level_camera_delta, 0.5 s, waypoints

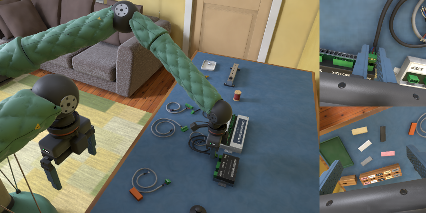R -200 505 417, 0 100 0, 48 0 87, 110. L 219 779 711, 3 100 -1, 37 0 93, 15. Camera 809, 1 61 79, 100 -1 0

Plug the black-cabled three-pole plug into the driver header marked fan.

R500500500500500500500 L507501496499500499485
